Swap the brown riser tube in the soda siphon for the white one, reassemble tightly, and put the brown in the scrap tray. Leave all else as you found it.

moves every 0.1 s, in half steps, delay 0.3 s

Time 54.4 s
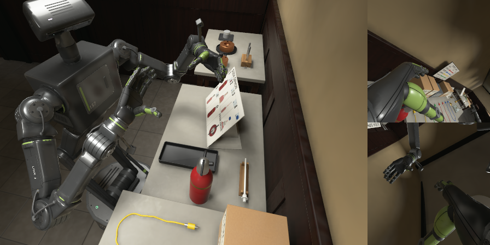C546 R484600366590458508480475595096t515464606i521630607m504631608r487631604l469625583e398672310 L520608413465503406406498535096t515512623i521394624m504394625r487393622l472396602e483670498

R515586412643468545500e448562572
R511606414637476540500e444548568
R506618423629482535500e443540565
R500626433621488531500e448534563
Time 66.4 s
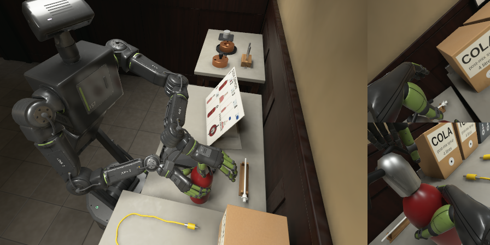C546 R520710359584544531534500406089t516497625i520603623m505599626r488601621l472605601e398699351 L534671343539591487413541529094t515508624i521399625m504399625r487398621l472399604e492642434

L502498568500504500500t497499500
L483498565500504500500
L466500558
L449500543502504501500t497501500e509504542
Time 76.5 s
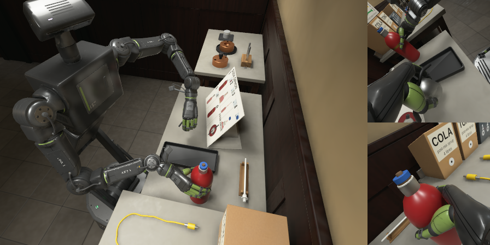C546 R520710359584544531534500406089t515498625i520605623m504600626r487602622l472605601e398700351 L505713445500600500511500599041t515480624i521424625m504424626r487432621l472429609e475642529

L495562509501506498500e508524485
L497548500t502464488r500499500e509520484
L498532499e505516488
L498516499e502508494
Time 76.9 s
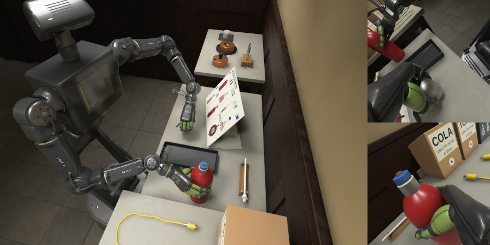C546 R520710360584544531534500406089t515498625i520605623m504600627r487601622l472605601e398700351 L503729455499600500525500597041t515480624i521424625m504424626r487433621l472429609e473645530

Lr501502499
Lr501503499
hold
hold
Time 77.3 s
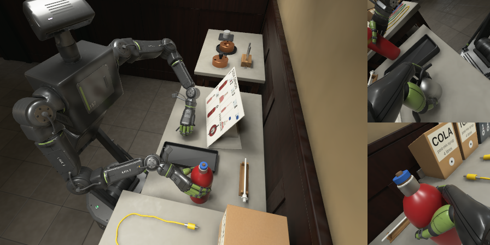C546 R520710359584544531534500406089t515498625i520605623m504599627r487601622l472605601e398699351 L503736454500600500526500597041t514480624i521424625m504424625r487432621l472429609e474649528

L498502499
L498506499
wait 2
L497506500t501481496i500511499m500507499r500501500
Lt500501500i500501500m500501500r500500501
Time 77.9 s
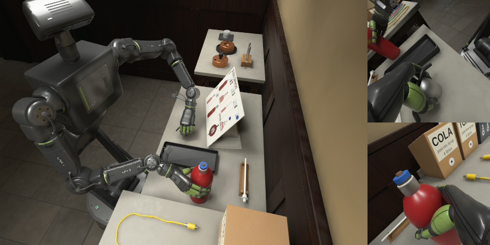C546 R520710359584544531534500406089t515498625i520605623m504599627r487601622l472605601e398699351 L503736454500600500526500597041t515480624i521424625m504424625r488434621l472429609e474649527

Lt500502500i500498500m500498500r500498500l500498500
Lt500504500i499496500m500496500r500495500l500495500
Lt500511500i500489500m500489500r500488500l500485500
Li500488500m500489500r500487501
Lt500506500i500495500m500495500r500487501
Li500501500m500501500r500492500
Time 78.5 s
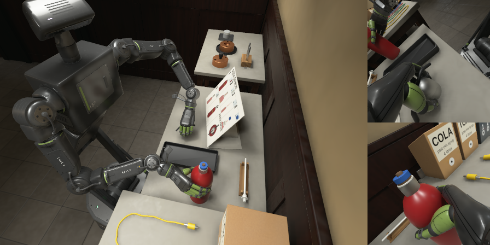C546 R520710359584544531534500406089t515498625i520605623m504599627r487601622l472605601e398699351 L503737454500600500526500597048t515484624i521421626m504421625r488430621l472425609e474649527

L498484499t501499500i500504500l500499500
L498462499
L500438500t500499500
L498420499t500499500
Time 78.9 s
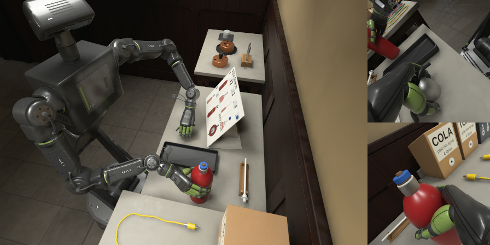C546 R520710359584544531534500406089t515498625i520605623m504599627r487601622l472605601e398699351 L503737454500600500526500597063t514492624i521414626m504414626r488416622l472414609e474649527

L500414494
L501416490
L502428486
L501444480
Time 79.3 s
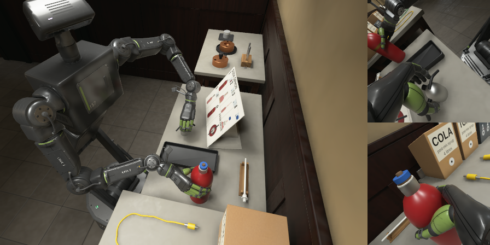C546 R520710359584544531534500406089t515498625i520605623m504599627r487601622l472605601e398699351 L503723454500600500526500597061t515491624i521415626m504415626r488415621l472413609e473644530

L502462483
hold
Rt499530501r501490502
hold
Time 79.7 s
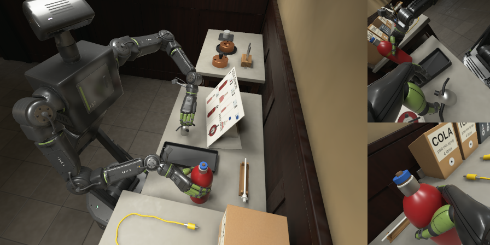C546 R520710359584544531534500406089t515498625i520605623m504599627r487601622l472605601e398699351 L504709451500600500526500597060t515491624i521416626m504415626r488415621l472413609e473639532

hold
hold
L497498497
L497498495
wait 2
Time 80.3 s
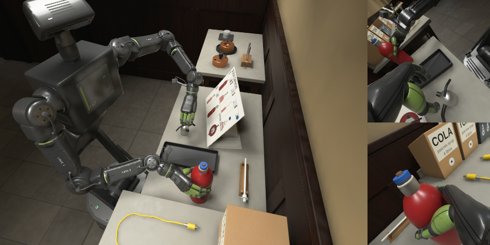C546 R520710359584544531534500406089t515498625i520605623m504599627r487601623l472605601e398699351 L504708451500600500526500597060t515491624i521416626m504415626r488415621l472413609e473639532

hold
Lt500501500i500499500m500501499
Lt500505501i498494501m500512496r500507499l501502500
Lt500512500i496486500m501530481r500527489l503518500
Lt500518499i495483499m502536463r502543465l506541486
Lt500516498i496486497m502529459r502536450l506546462
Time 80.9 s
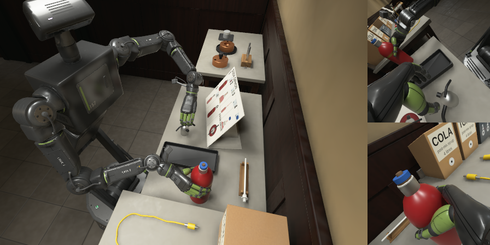C546 R520710359584544531534500406089t515498625i520605623m504599627r487601623l472605601e398699351 L504708450500600500526500597060t515491624i521415626m504415625r488415621l472413609e473639532

Lm501513471r502518458l504528453
Lr501503478l501508466
Lm500501494l500500487
Lm500500496r500500498l500499496
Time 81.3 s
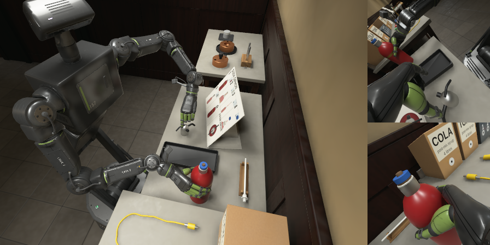C546 R520710359584544531534500406089t515498625i520605623m504599627r487601623l472605601e398699351 L504708450500600500526500597068t515508624i516398625m505453591r489457589l478454596e473639532

Ll500499497
hold
hold
hold
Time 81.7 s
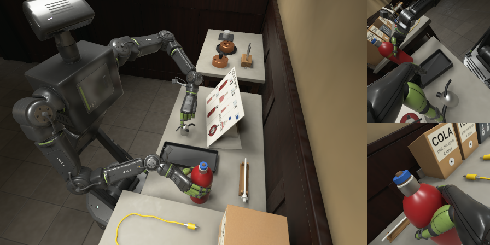C546 R520710359584544531534500406089t515498625i520605623m504599627r487601623l472605601e398699351 L504708450500600500526500597071t515512623i515395623m506457576r490460567l479462562e473639532

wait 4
L501482477498502496500t500494501i499512502
L505466451497504495500t500489501i499519502
L508452430495506490500t500487501i500517501
L511444417495508488500t500487500i500512500e540506460
L512440410495510488500t500488500i500512500
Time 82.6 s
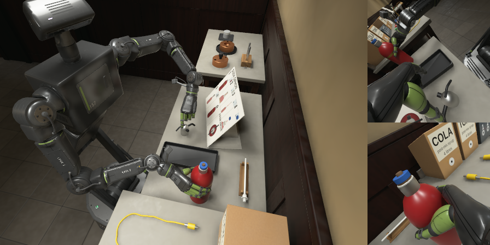C546 R520710359584544531534500406089t515498625i520605623m504599627r487601623l472605601e398699351 L504707449501600500527500596069t515511623i515397624m506457575r490460567l478461560e474639531

L511438409495510488500t500487500i500511500
L511438409495510488500t500487500i500505500
L511440411495510488500t500497500i500503500m500500499r500500499
L512440410494510489500t501487499i502514498m500500498r500499498l501500498
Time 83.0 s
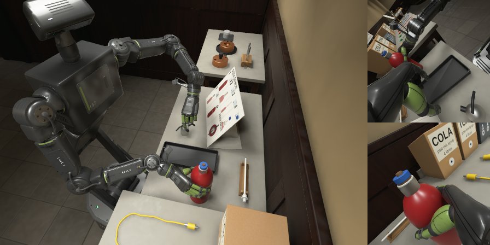C546 R520710359584544531534500406089t515498625i520605623m504599627r487601623l472605601e398699351 L507696432508600496532501595042t515495624i515417625m506457575r490460567l478461560e482641522

L512440410494510489500t500498500i500502500m500499500r500499500l501500500
L512438410495510488500t500497500
L511442411495508488500m500500501r500500501e533482423
L511448409493508486500e530476417
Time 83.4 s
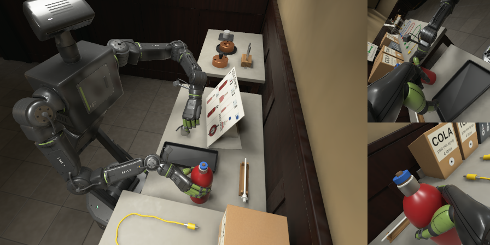C546 R520710359584544531534500406089t515498625i520605623m504599627r487601623l472605601e398699351 L510683412516598491539502592028t515484624i515426625m506457574r490460566l478461559e492642508

L512458407493510486500
L512470404493510486500
L512484404495510488500
L512500404494510489500
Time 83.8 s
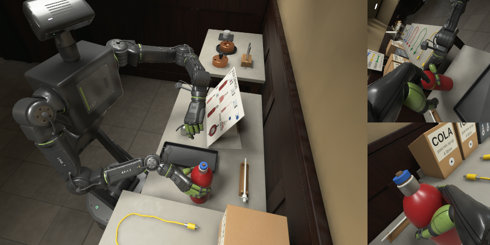C546 R520710359584544531534500406089t515498625i520605623m504599627r487601623l472605601e398699351 L514671393524596486546502589025t515481624i515425625m506457574r490460566l479461560e500639491

L512510407494508489500
L510514421494506489500
L507512443495506490500
L504508471
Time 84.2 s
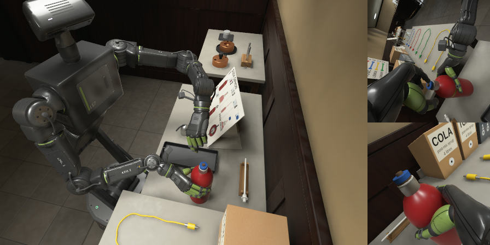C546 R520710359584544531534500406089t515498625i520605623m504599627r487601623l472605601e398699351 L517668372530593480553501585025t515481624i515425625m506457574r490460566l479461560e502638471

L499502492
hold
hold
hold
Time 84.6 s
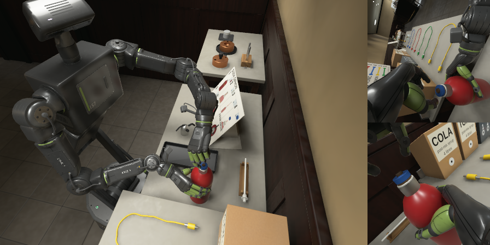C546 R520710359584544531534500406089t515498625i520605623m504599627r487601623l472605601e398699351 L520670358535591477556500583025t515481624i515425625m506457574r490460566l479461560e501639459

hold
L499498502
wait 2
L499498502
hold
L499500502
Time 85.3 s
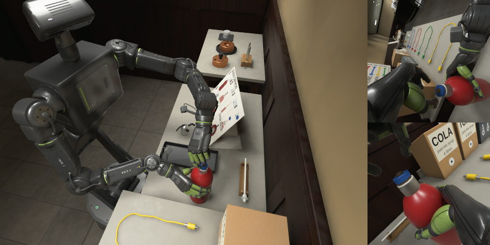C546 R520710359584544531534500406089t515498625i520605623m504599627r487601623l472605601e398699351 L520670358535591476556500583025t515481624i515425625m506457574r490460566l479461560e501639460

L500510503
L500522506
L500528506e499510504
L499526502
L497516500
L497506500
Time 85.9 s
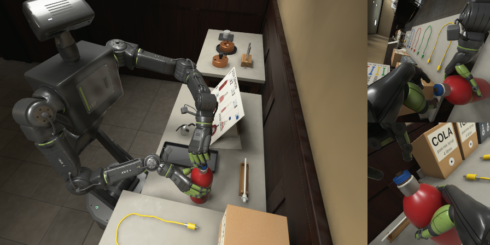C546 R520710359584544531534500406089t515498625i520605623m504599627r487601623l472605601e398699351 L520673359535591476556500583025t515481624i515425625m506457574r490460566l479461560e501641460

hold
Lt500494500i500505500
hold
Li500505500
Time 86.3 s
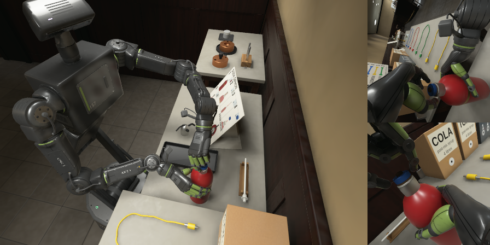C546 R520710359584544531534500406089t515498625i520605623m504599627r487601623l472605601e398699351 L520677359535591476556500583025t515481624i515425625m506457574r490460566l479461560e501642461

Lt500496500i500505500
Lt500496500i500505500
Lt500496500i500505500
Lt500496500i500503500
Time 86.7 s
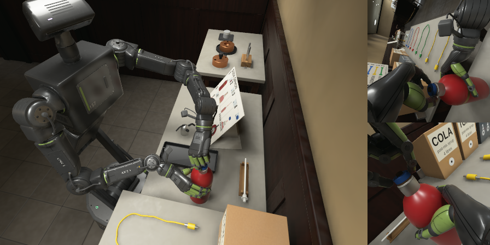C546 R520710359584544531534500406089t515498625i520605623m504599627r487601623l472605601e398699351 L520677359535591476556500583017t515476624i515430625m506457574r490460566l479461560e501642461

Lt500497499i500504499
Lt500491497i501510497m500500498r500500497l500500498
Lt501486496i502515495m500500497
L497496500m500500497r500500497l501500497
L497484500t501486496i502514496m500500497r500500497l501500497
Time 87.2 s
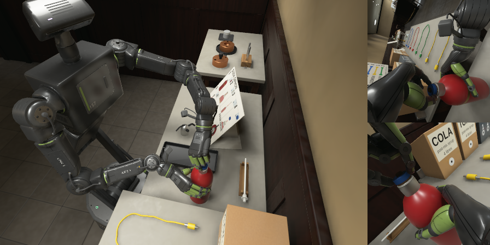C546 R520710359584544531534500406089t515498625i520605623m504599627r487601623l472605601e398699351 L520677359535591476556500583013t515473624i515433626m506457574r490460566l479461560e501642461

L498472499m500500497r500500497
L498466499m500500497r500500497l500500498
L497468500m500500497r500500497l500500498
L499478502
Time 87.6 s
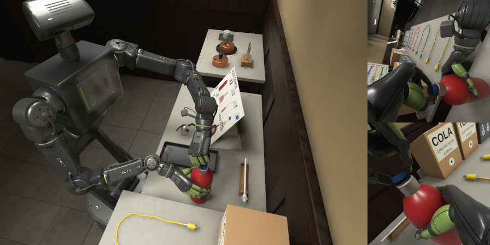C546 R520710359584544531534500406089t515498625i520605623m504599627r487601623l472605601e398699351 L520675359535591476556500583011t515473624i515435625m506457570r490460562l479461556e501641461

Lm500500497r500499497l500499498
hold
L497498500m500500497l500499498
L500498503
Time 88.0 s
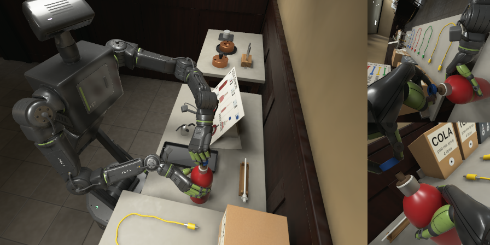C546 R520710359584544531534500406089t515498625i520605623m504599627r487601623l472605601e398699351 L520670359535591476556500583011t515472624i515434625m506457567r490460559l479460554e501639460

L522498517500494500500m500499498r499499499l500499499
L548500534500490500500
L566504547500486500500
L575508554500482500500m500499499r500499499
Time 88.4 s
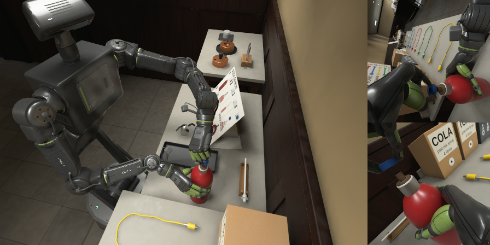C546 R520710359584544531534500406089t515498625i520605623m504599627r487601623l472605601e398699351 L521670360535591476556500583011t515472624i515434625m506457564r490459557l478459552e501639460

L572522552500480500500e502504528
L563536544501482498500e500508521
L552552535501482498500e497518516
L540566527500482500500
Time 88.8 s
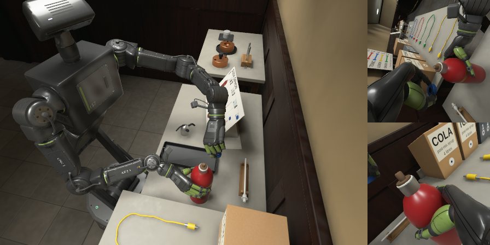C546 R520710359584544531534500406089t515498625i520605623m504599627r487601623l472605601e398699351 L536672370537591481545501589012t515472624i515434625m506455563r490458556l478458551e502639466

L528582522498480499500
L521592516498480499500
L516600512501482498500
L513604509501482498500
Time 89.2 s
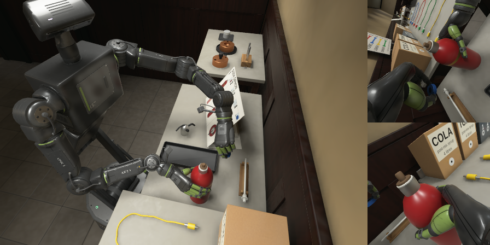C546 R520710359584544531534500406089t515498625i520605623m504599627r487601623l472605601e398699351 L547685377539591486533500594012t515472624i515434625m506455562r490458556l478458551e501643470

L512604511498482499500e485542487
L512604511498482499500
L512602508501486498500
L508598507500488500500
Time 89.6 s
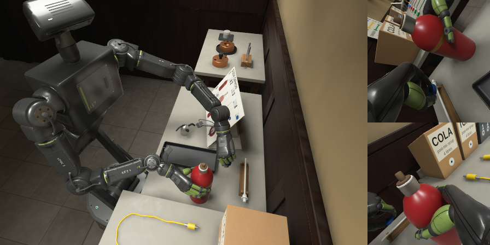C546 R520710359584544531534500406089t515498625i520605623m504599627r487601623l472605601e398699351 L551707380541591492519500598012t515472624i515434625m506455562r490458556l478458551e498653470

L503582503
L499566502
L497548500500500497500
L497532500t501490498i501510498
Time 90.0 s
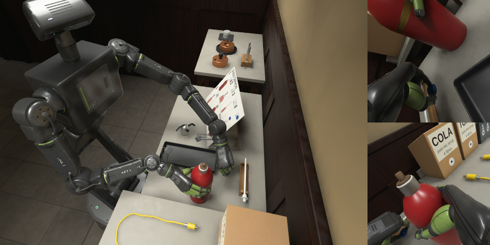C546 R520710359584544531534500406089t515498625i520605623m504599627r487601623l472605601e398699351 L554729382541591496509500600012t515472624i515434625m506455562r490458556l478458551e494662465

L497514500t500496499i500503499
Lt500501500i500499500
Lt500503500i500497500
L499502502t501505500i501495500
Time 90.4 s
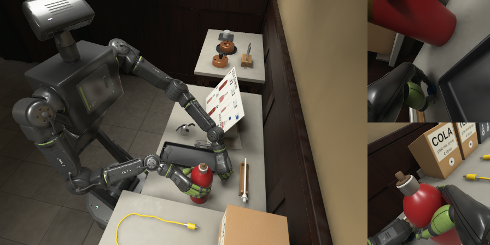C546 R520710359584544531534500406089t515498625i520605623m504599627r487601623l472605601e398699351 L554739382542591496509501600012t515472624i515434625m506455562r490458556l478458551e490667459

Lt501508500i500490500m500501505r500500503l500501501
Lt501509501i500489501m500502507r500501504l501502505
Lt501509501i500489501m500502508r500502507l500501504
Lt502507501i501492501m500500506l500501503
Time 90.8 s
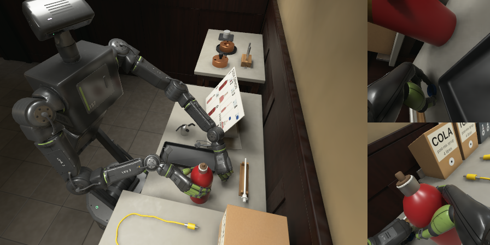C546 R520710359584544531534500406089t514498625i520605623m504599627r487601623l472605601e398699351 L554739382542590496509500600016t514476624i515433624m506455562r490458556l478458551e490668458

Lt502505500i500494500m500499505r500500504l500500502
Li500495501r500500502
Lt502499500i500498500m500500502r500500503l501501504
Lt502492500i501506500r500500501l501501502
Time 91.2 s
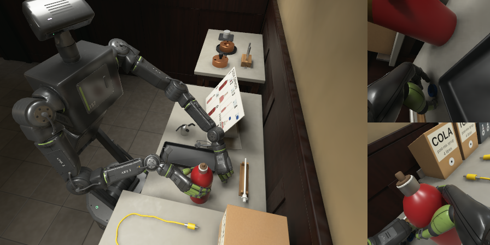C546 R520710359584544531534500406089t514498625i520605623m504599627r487601623l472605601e398699351 L554739382543590496509501600029t514484625i515423625m506457571r490460563l478460556e490668458

Lt501485498i501513498m500500497r500500498l501500499
Lt502481497i502517498m500500497
Lt502487498m500500497r500500497
Li501506499m500500497r500500497l501500498
L496496502t500504501i500497501m500500497l501499498
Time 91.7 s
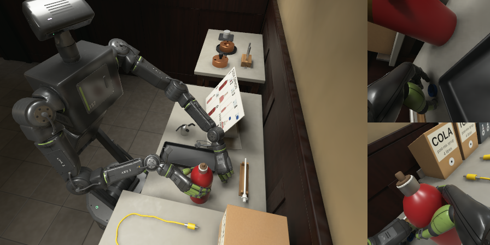C546 R520710359584544531534500406089t514498625i520605623m504599627r487601623l472605601e398699351 L554739382543590496509500600024t514480624i515425625m506456573r490460565l479461558e490668458

L495474503t499505501i499495501m500500497r500499498l500499498
L493446502500498503500t500503501i500497501m500500501r500499500l500500501
L492432503492492512500t500495499i500505499e524470539
L486434504487484521500t501490498i501511498m500500499r500500499l500500499
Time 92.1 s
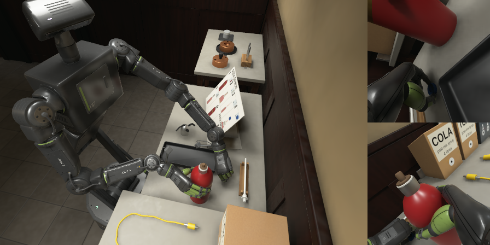C546 R520710359584544531534500406089t514498625i520605623m504599627r487601623l472605601e398699351 L554739382542590496509500600013t515472623i516431624m506456569r490460561l479460555e490668458

L483436504485480527500t500501500i500501500m500500505r500501505l500501504
L480436504483480528500t500498500i500501500m500500504r500501504
L480438504483480528500t499505502i499497502m500500506r500501505
L480438504483478528500t500498500i500503500m500500502r500500501
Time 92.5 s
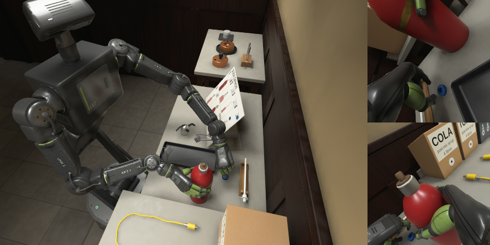C546 R520710359584544531534500406089t514498625i520605623m504599627r487601623l472605601e398699351 L552727383536593494502506600010t515471623i516433624m506456569r490459561l479460555e494662467

L480440504483478528500t501492498i501509498m500500498r500499498l500499498
L480440504483480528500t500502500i499500500m500500501r500500501l500499500
L480442504483480528500i499497501m500500501r500500501l500500501
L487462502490488518500
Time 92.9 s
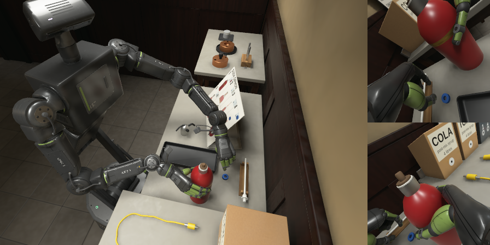C546 R520710359584544531534500406089t514498625i520605623m504599627r487601623l472605601e398699351 L548714383517597486484517597012t515472624i515433626m506457574r490460566l479461559e495659475

L494486500
hold
R498498499500500500500 L497498500500500500500
L492482501496494507500
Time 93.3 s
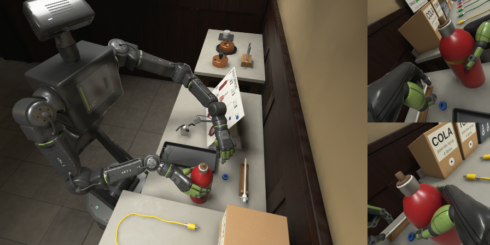C546 R520710359584544531534500406089t514498625i520605623m504599627r487601623l472605601e398699351 L544703384502597477468523592012t515473624i515433626m506457574r490460566l479461560e496657481

L486464501490486518500
L483450501486482522500
L480448501483480525500
L480446501483480525500
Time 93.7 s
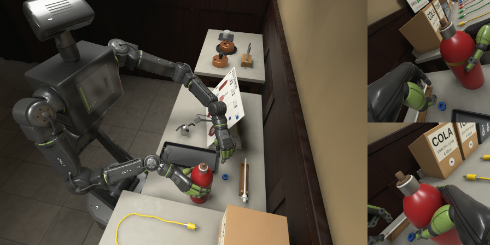C546 R520710359584544531534499406089t515497625i520605623m504599627r487601623l472605601e398699351 L543702384500597475466523591013t515474624i515433626m506457574r490460566l479461560e496657481

L480448501485480527500
L479448500485482527500
L479448500483482525500
L480452499483480525500
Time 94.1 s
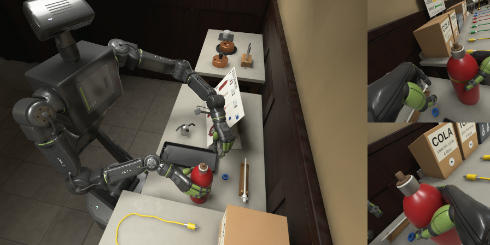C546 R520710359584544531534499406089t515497625i520605623m504599627r487601623l472605601e398699351 L539691384488592463449526582014t515474624i515433626m506457574r490460566l479461560e495656487

L480456496485480527500e498492517
L478462492485480527500e498494514
L478468489483480525500e496500510
L479476484483480525500
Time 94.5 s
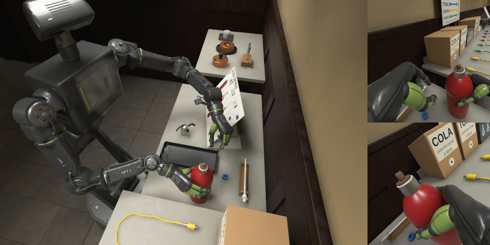C546 R520710359584544531534499406089t515497625i520605623m504599627r487601623l472605601e398699351 L535680383477583449433524570014t515474624i515433626m506457574r490460566l479461560e495655491

L480482480485480527500
L479488476482480527500
L478494470482482527500
L478502467485482527500
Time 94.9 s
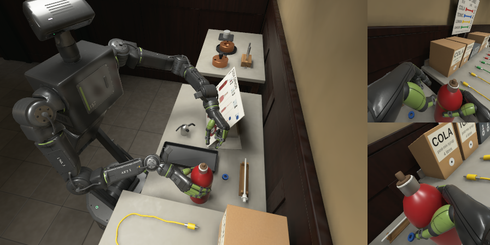C546 R520710359584544531534499406089t515497625i520605623m504599627r487601623l472605601e398699351 L531673380471571436420518557014t515474624i515433626m506457574r490460566l479461560e494655494

L479508463483480525500
L479514460485480524500
L482518460485482524500
L485512471490486518500
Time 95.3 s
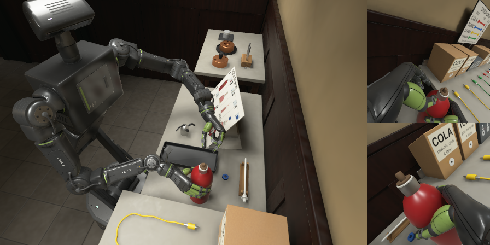C546 R520710359584544531534499406089t515497625i520605623m504599627r487601623l472605601e398699351 L527672374468556424410507543014t515474624i515433626m506457574r490460566l479461560e492660492

hold
hold
hold
L495506488
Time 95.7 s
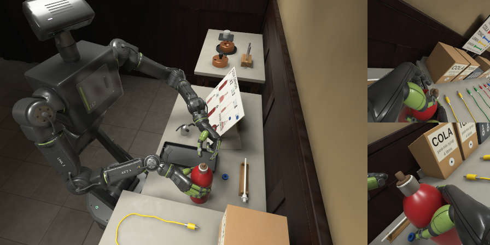C546 R520710359584544531534499406089t515497625i520605623m504599627r487601623l472605601e398699351 L524675366470543415405495531014t515474624i515433626m506457574r490460566l479461560e488670485

L493512475
L491514471
L490510475e500504479
L492506485
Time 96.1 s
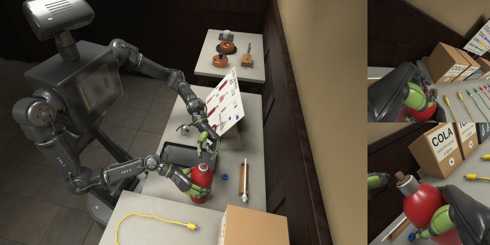C546 R520710359584544531534499406089t515497625i520605623m504599627r487601623l472605601e398699351 L523675365470542414405495530014t515474624i515433626m506457574r490460566l479461560e488671484

L495500493
hold
hold
Lt500496501i500506500
